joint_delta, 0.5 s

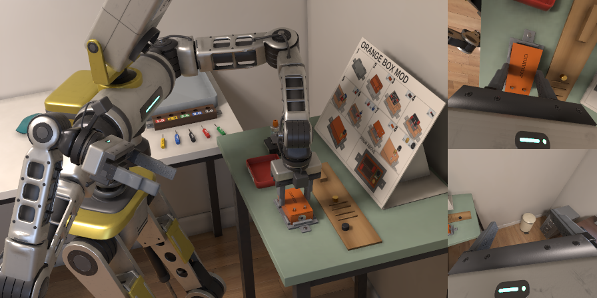R joints 3 67 70 140 -92 99 3, 309 -381 1251, 93 3 -37, 18 -90 39, 110. L joints 93 21 -109 95 -85 83 -165, 411 89 886, -11 17 -98, 84 55 0, 55. Torso joints 415. Base. Camera 772 -1229 1910, -32 78 -54, 94 32 -9

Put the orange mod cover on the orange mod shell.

L497503501498503497499515 B500500500
